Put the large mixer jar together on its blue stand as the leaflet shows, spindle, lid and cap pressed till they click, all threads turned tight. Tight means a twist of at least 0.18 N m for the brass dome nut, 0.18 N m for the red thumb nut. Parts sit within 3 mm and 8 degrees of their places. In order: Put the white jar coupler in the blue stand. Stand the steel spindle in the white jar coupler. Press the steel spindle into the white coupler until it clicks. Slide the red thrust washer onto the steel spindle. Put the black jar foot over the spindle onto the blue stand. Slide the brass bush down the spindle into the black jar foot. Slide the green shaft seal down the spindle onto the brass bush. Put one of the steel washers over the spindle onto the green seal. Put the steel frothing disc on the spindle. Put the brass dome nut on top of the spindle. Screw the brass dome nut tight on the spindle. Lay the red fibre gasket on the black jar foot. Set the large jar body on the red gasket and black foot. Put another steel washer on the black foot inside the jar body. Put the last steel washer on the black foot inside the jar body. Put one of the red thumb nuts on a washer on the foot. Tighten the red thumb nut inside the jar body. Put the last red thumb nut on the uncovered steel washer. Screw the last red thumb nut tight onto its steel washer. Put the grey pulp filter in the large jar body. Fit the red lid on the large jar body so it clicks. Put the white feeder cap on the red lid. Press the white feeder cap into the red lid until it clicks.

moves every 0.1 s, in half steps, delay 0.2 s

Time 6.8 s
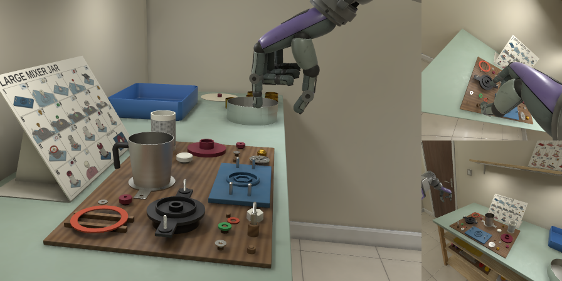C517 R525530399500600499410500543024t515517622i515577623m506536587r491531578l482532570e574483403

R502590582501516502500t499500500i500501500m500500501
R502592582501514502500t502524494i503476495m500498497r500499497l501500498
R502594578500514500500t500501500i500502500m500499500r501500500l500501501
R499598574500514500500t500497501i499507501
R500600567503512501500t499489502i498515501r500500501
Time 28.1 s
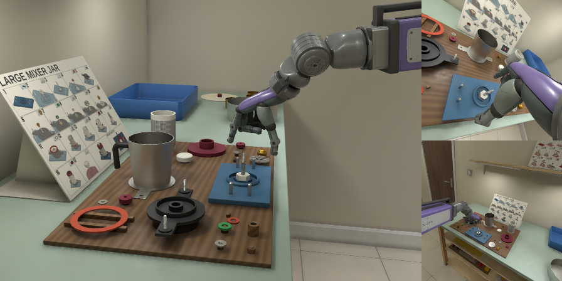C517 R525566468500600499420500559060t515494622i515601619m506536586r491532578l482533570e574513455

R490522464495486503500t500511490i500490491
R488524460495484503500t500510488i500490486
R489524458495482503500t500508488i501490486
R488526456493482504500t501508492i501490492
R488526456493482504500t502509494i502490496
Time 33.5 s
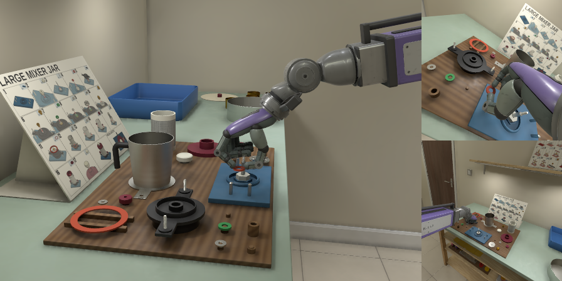C517 R518574454497598483401500516002t517531604i518563604m507534580r492530573l482531565e572520461

R515492577
R512502549
R507504524
hold
hold
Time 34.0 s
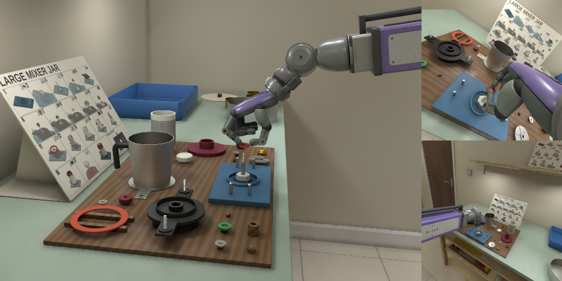C517 R523571477497598483401500516002t517531604i518563604m507534580r492530573l482531565e576517479

R500498500
hold
hold
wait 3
R500514500498500504500
R498532501496500505500
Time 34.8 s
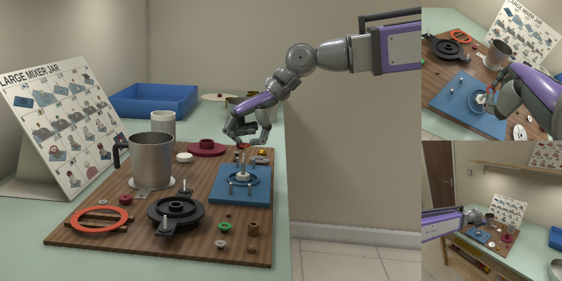C517 R523571478497598483401500516002t517531604i518563604m506534580r492530573l482531565e576518479

R501542502
R501546502
R501544502
R503542501
R503534501
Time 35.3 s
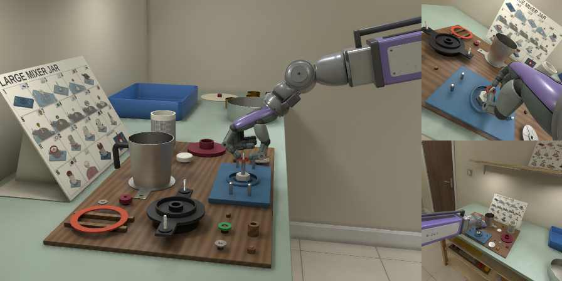C517 R522581478495598481401498516002t517531604i518563604m507534580r492530573l482531565e576525480

R501526502
R500514500
hold
hold
hold
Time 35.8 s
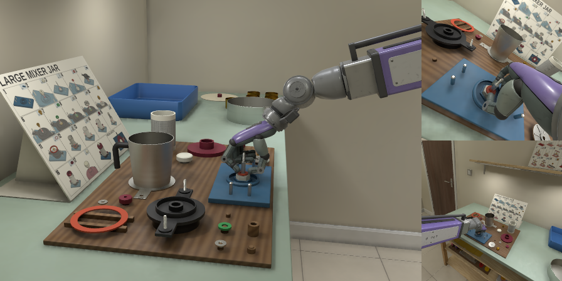C517 R522588478495598481401498516002t517531604i518563604m506534580r492530573l482531565e576532480

R501498502501498502500t500500499i500498500
Rt500499500i500499500r500499500
R501498502500498500500i500501500r500499500
R501496502r500501500
R503482501t500498500i499503500m500500501r500501501l500500501
R502466499t500495501i499506501m500501503r500501502l500501502
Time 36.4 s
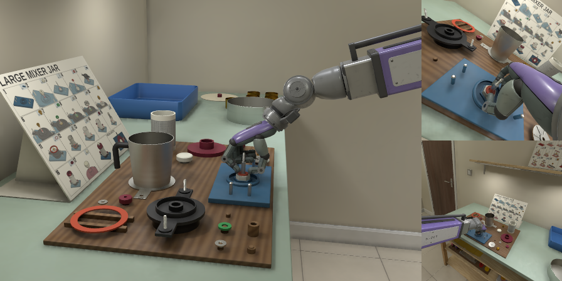C517 R522588478495598482401497515002t517531604i518563605m507534580r492529573l483531565e576532480

R500454500t500495500i499506500r500501503
R500448500t500499500i500502500m500501503l500501502
R499446498t500498500i500503500m500501503r499501502l500501502
R496450493t499495501i499505501m500501503r499501502l500500504
R479474473t499492502i499508500m500501503
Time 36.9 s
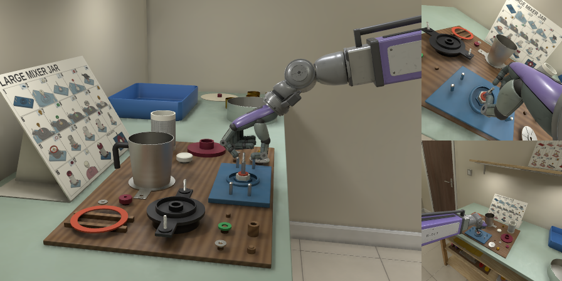C517 R522577478495598482401497515010t517526604i518569605m507535583r492531576l482532567e576525480

R466504457m500501502l500500502
R471524466l500500501
R488534484
R497522495
R500506500
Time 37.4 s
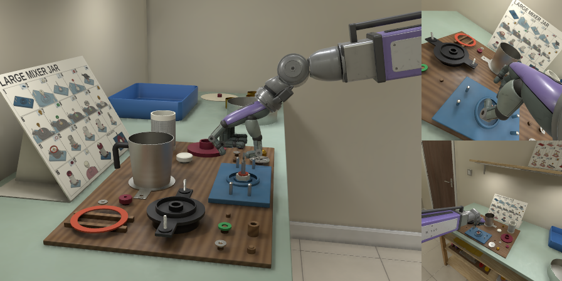C517 R516576470495598482401498515023t517519606i517577605m507536587r491532578l482532570e571522475

hold
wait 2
Rt500498503i500504505m499502504
Rt501491510i501512512m498514520
Rt501482514i504521514m498539534
Rt500477512i504521508m500560530
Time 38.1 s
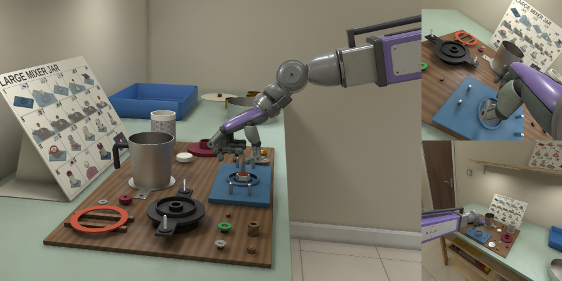C517 R516578470495598482401497515024t517518607i517578606m506536587r491532578l482532570e571525474

Rt498481506i505511503
Rt498489502i504506500m502534503
Rt499495500i503503500
hold
R502498499t499502500i501499500m500498500
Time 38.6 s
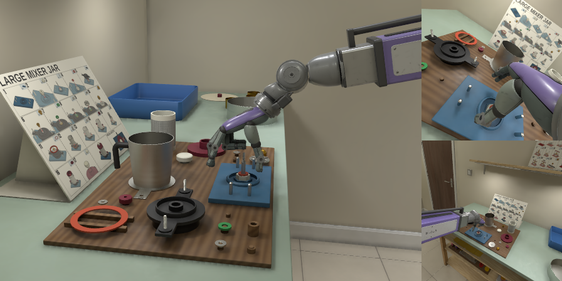C517 R516578470495598482401497515093t516491622i523602619m506601623r491532578l482532570e571525474

R498492497t499506500i500495502m500493500
R492488491t500509500i500493502m500490500
R486486480502498499500t500511500i500491503m500489500
R478486471504496500500t500511500i500492502m500489500
R470488460506494499500t500511500i500492502m500489500
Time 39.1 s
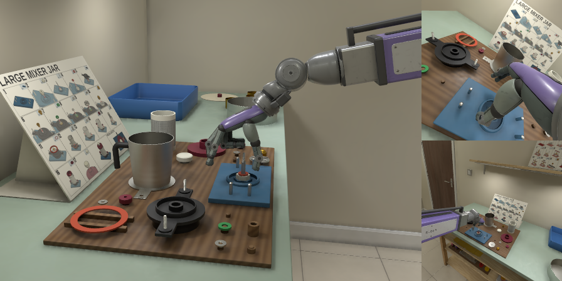C517 R515577468495598482401498515084t515498622i524598621m506597623r491532578l482532570e570524473

R463490452508494498500t500510500i500491501m500489500
R458490448508494498500t500508500i500490501m500489500
R458490448506492499500t500506500i500489500m500489500
R460492447507492500500t500505500i500490500m500495500
R460494447507494500500t500505500i500492500m500496500
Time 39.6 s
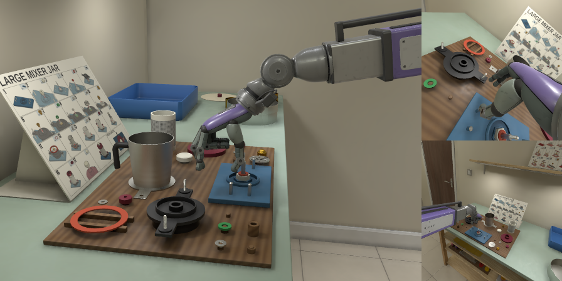C517 R506574458498599488400499510056t515512622i524585623m506581623r491532578l482532570e560521463

R460496447506494499500t500506500i500497500
R459498445506494499500t499500500i500498500
R461502449507494500500t500499499i500497499m500497499r500499497l501500499
R462504451507494500500t500498500i500499500m501500500r500500499l500500501
R469510458506494499500t500502500
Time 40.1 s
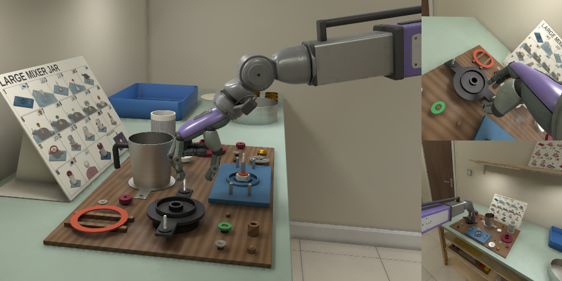C517 R495574443500600494400500503040t515519622i524575623m506574623r491532578l482532570e548520450

R476516470504496500500t500502500m501500500
R487516482t500504500i500498500m500498500r500499497l501500499
R495514491501498502500i500499500m499500500r500499500l501501501
hold
R501500502i500501500r500500501
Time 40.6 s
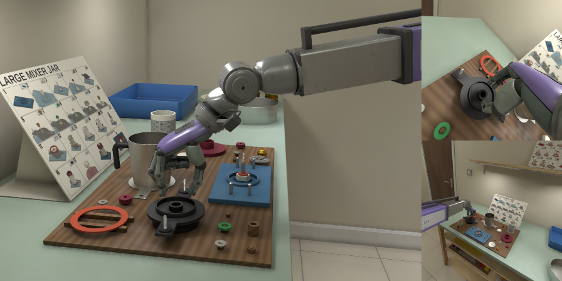C517 R486578433500600500400500499037t515520622i524573623m507572623r491531577l482532569e539523440

Rm500501500
hold
Rr500500499
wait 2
R504510502
R504522502t500502500i500497500m500498500
R502526503t500505500i500493500m500495500
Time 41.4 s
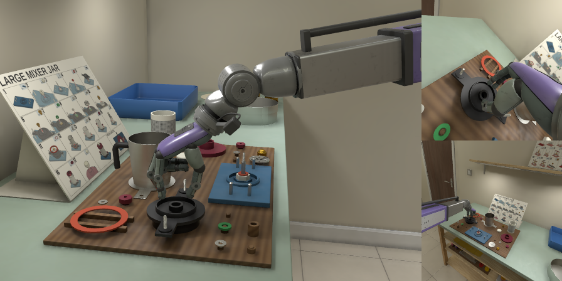C517 R486579432500600500400500499037t515521622i524573623m506574623r491531579l482532571e539524440

R502522503m500495500
R504512502t500505500i500493500m500495500
Rt500504500i500493499m500495500
Rt500504500i500498500m500495500
R501500502t500505500m500495500
